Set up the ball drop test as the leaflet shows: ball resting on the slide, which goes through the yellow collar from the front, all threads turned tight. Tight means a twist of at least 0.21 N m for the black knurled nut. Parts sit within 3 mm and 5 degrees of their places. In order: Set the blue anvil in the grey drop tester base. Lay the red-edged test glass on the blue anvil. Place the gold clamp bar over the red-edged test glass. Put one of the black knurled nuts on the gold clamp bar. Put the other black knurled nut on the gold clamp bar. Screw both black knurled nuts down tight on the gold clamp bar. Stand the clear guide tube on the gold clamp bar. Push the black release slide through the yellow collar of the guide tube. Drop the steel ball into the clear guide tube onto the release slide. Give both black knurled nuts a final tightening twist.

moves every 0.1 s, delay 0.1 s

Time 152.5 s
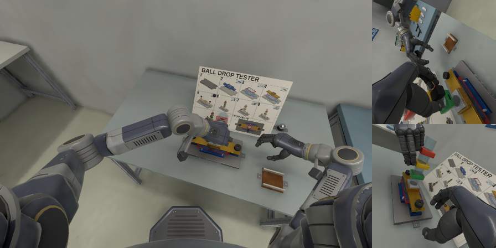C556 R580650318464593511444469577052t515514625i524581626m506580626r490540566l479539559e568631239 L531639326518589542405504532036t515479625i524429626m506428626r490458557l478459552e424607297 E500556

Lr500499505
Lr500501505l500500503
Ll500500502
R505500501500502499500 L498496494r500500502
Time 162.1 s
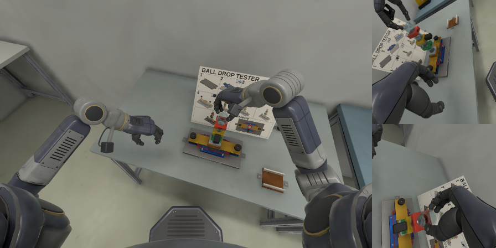C556 R534614338500600500446500584032t515522624i524569626m506570625r490543556l478542551e591614277 L465634320500600500403500474040t515481625i524426626m506425625r490460566l478461559e392607261 E500556

Rr500500505l500499504
Ri500501500r500500503l500499502
Rr500500502l501498504
Rr500500502l501499504
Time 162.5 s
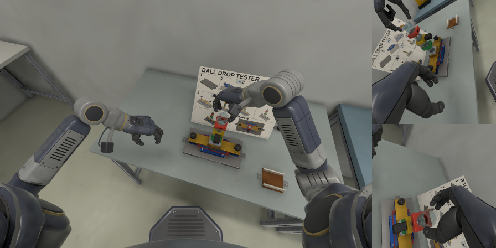C556 R534614338500600500446500584046t514517624i524578626m506578625r490541561l478540555e591614277 L465634320500600500403500474040t515481625i524426626m506425625r490460566l478461559e392607261 E500556

R500497499r500500502
R500487499r500500502
R501475499500499500500r500500502l500500501
R501468501500495500500
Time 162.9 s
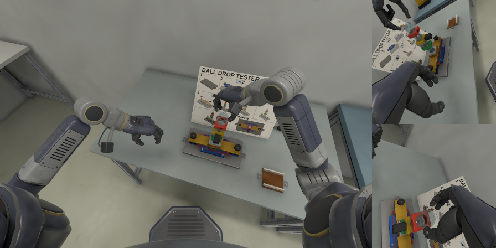C556 R534611338500600500446500584046t514516624i524577626m506578625r490541564l479539559e591612278 L465634320500600500403500474040t515481625i524426626m506425625r490460566l478461559e392607261 E500556

R501466503500491500500e509473524
R500476504500488501500r500499501
R500489505500488501500
R501498503500491500500
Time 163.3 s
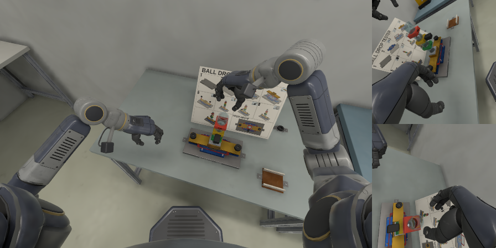C556 R534599339500600500436500577046t514516624i524577626m506578625r490541565l478539559e595603287 L465634320500600500403500474040t515481625i524426626m506425625r490460566l478461559e392607260 E500556

R501501501500495500500
hold
R500501499
hold
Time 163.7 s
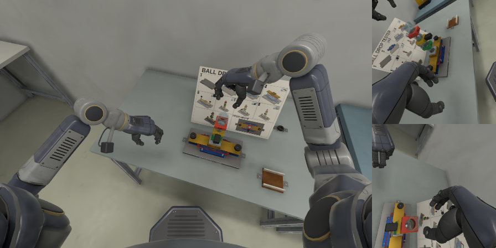C556 R534599340500600500429500571046t514516624i524577626m506578625r490540566l478539559e595602288 L465634320500600500403500474040t515481625i524426626m506425625r490460566l478461559e392607260 E500556

hold
R510501493500499500500 L509503504500496500500t500502500i500498500m500498500
R521502486500498500500 L519507510500492500500
R535503479500497500500 L531511517500487500500m500499500
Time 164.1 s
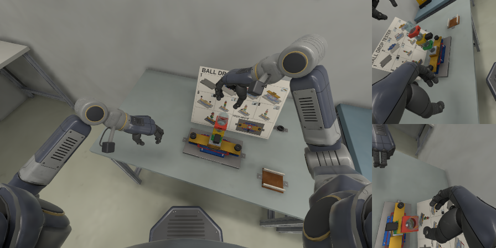C556 R536599339500600500429500570046t514516624i524577626m506578625r490540566l478539559e596603286 L466635321500600500404500472041t515481625i524425626m506425625r490460566l478461559e393607261 E500556

R546506473500496500500e523507460 L541515523500482500500
R551513470500495500500e529503447 L547517526500479500500
R549521472500494500500e517509445 L550518527501478500500
R534537480500492500500e495521454 L550518528501478500500
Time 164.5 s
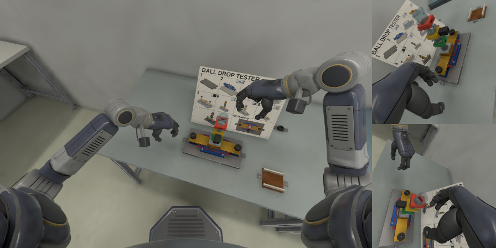C556 R554602329500600500425500566046t514516624i524577626m506578625r490540566l478539559e604607269 L482641331500600499414499449044t514483625i524424626m506424625r490460566l478461559e402611273 E500556

R519552490499491500500e480528464 L547519528501479499500
R507559498499492499500e474527472 L540521524501481499500
R500561502500492499500e473523478 L531523519501485500500
R497557503500493499500 L518523510502491500500
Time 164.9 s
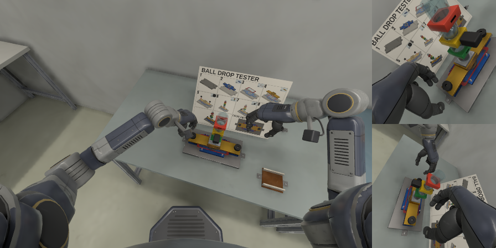C556 R564624324499600500418500557046t514516624i524577626m506578625r490540566l478539559e597618251 L503650343500600499433499426044t514483625i524424626m506424625r490460566l478461559e418615285 E500556

R495552504500494499500 L507521503
R491545507501496500500 L501515500
R489538509 L499508500
R491531508
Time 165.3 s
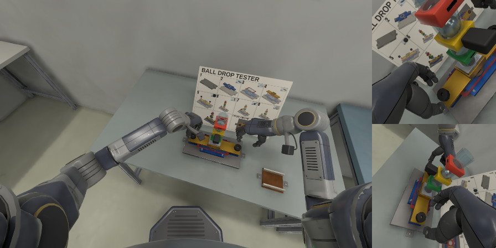C556 R562647326499600500413499549046t514516624i524577626m506578625r490540566l478539559e587625246 L508659346500600500439500421044t514483625i524424626m506424625r490460566l478461559e424617286 E500556

R493524506500500499500 L499500499
R496515503
R499507500
R500502498
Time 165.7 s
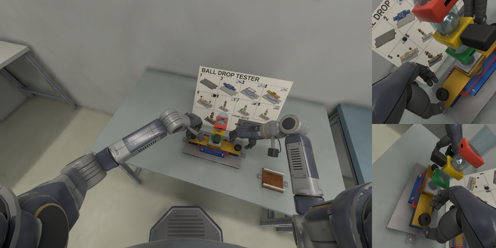C556 R560659329500600500413500549046t514516624i524577626m506578625r490540566l478539559e583626246 L508659346500600500439500421044t514483625i524424626m506424625r490460566l478461559e424617285 E500556

hold
R499499499
hold
hold
hold
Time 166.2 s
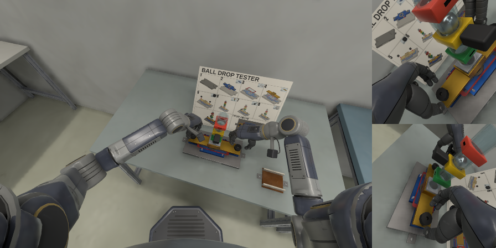C556 R560659329500600500413500549046t514516624i524577626m506578625r490540566l478539559e582627246 L508659346500600500439500421044t514483625i524424626m506424625r490460566l478461559e424617285 E500556

R500508499 L499508500
R499516499 L500517501
R499518499 L500518500
R500514499 L500514499
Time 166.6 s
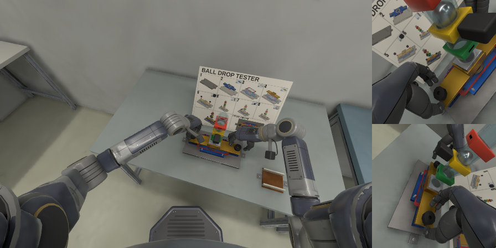C556 R560664329500600500413500549046t514516624i524577626m506578625r490540566l478539559e581627245 L508664346500600500439500420044t514483625i524424626m506424625r490460566l478461559e425618284 E500556

R500508499 L499508499
hold
hold
hold
hold
